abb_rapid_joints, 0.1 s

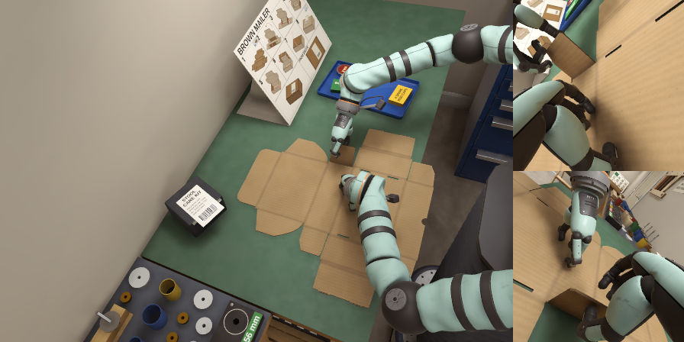R joints 54 39 -58 64 130 -64 -47, 521 -117 52, -6 18 -98, 20 96 17, 16, tips 14 19 91, 14 59 91, 6 36 62. L joints 50 26 -67 86 53 -58 30, 469 -8 1, 11 9 -99, -56 83 2, 28, tips 13 -12 91, 13 -68 91, 5 -37 62. Torso joints 336. Base. Camera 328 591 996, 34 -49 -81, -90 -41 -13
T_ROB_R: MoveAbsJ [54.3,39.3,-58.4,64.4,129.6,-63.6,-46.9], vmax, fine, tool0;
T_ROB_R: g_MoveTo 15.8;
T_ROB_R: Set_thumb [13.8,19.4,90.6];
T_ROB_R: Set_index [14.2,59.2,91.2];
T_ROB_R: Set_middle [5.5,36.5,62.3];
T_ROB_L: MoveAbsJ [50.1,25.5,-66.8,85.8,52.7,-57.8,29.6], vmax, fine, tool0;
T_ROB_L: g_MoveTo 27.9;
T_ROB_L: Set_thumb [13.2,-11.5,90.6];
T_ROB_L: Set_index [13.0,-67.5,91.0];
T_ROB_L: Set_middle [5.3,-36.6,62.2];
Set_torso [336.0];
Set_base [0.0,0.0,0.0];

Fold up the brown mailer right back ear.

T_ROB_R: MoveAbsJ [58.1,36.9,-61.0,58.9,130.7,-69.5,-44.3], vmax, fine, tool0;
T_ROB_R: g_MoveTo 16.3;
T_ROB_R: Set_thumb [13.7,19.4,90.5];
T_ROB_R: Set_index [13.4,59.0,91.8];
T_ROB_R: Set_middle [5.5,36.4,62.3];
T_ROB_L: MoveAbsJ [50.4,24.5,-67.5,83.7,53.5,-58.1,29.0], vmax, fine, tool0;
T_ROB_L: g_MoveTo 33.8;
T_ROB_L: Set_index [12.0,-79.5,95.0];
T_ROB_L: Set_middle [5.3,-36.6,62.3];
